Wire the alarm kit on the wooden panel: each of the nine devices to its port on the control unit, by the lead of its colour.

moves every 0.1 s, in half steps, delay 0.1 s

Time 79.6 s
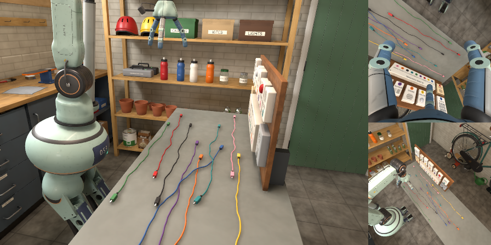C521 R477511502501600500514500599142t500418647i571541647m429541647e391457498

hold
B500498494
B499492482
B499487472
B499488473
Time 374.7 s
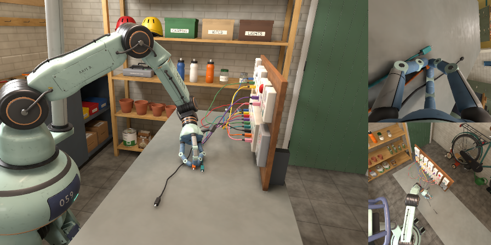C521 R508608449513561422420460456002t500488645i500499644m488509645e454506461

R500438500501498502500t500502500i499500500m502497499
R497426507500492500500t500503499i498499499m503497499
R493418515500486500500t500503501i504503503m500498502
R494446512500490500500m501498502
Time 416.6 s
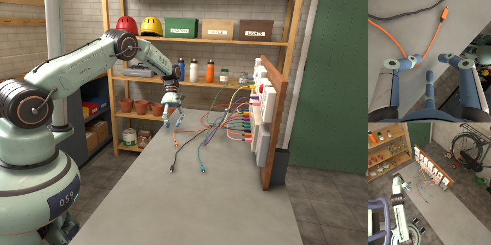C521 R483602522504586449402495484037t500474647i523514647m477513647e438515488

R513486449464464522500t500505500i496498500m504498500
R513486449462464522500i496497500m504498500
R513496449463464521500t500503499i495497498m505497498
R511506453469468519500t500501500i498499500m502499500
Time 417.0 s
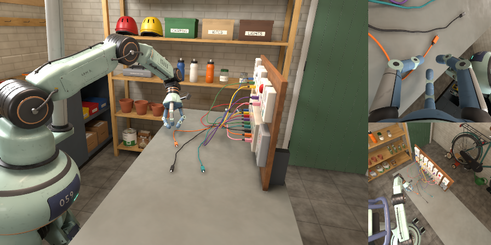C521 R486599510508570429412472463027t500479646i519511647m481511647e438519489

R508516470479480512500
R504524488491492504500
R500518497
hold
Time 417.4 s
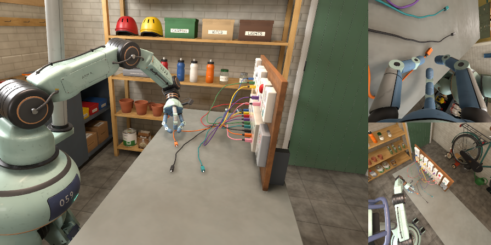C521 R488602505512561422419460456025t500480646i518510647m482510647e439522490

R500500500500500500500
hold
hold
R500502493
R500502483500498500500
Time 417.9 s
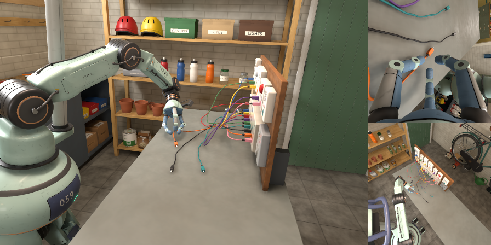C521 R488603504512561422419460456025t500480646i518510647m482510647e439522490

R503502473500496500500
R504506468500494500500
R504510463500494500500
R504514463500494500500
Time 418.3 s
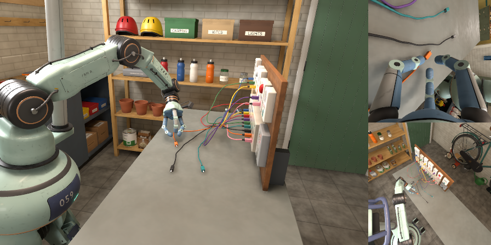C521 R489604498515561422421460453025t500480646i518510647m482510647e440516486

R504520471500494500500
R503522480500494500500
R501520492
R500516497500498500500
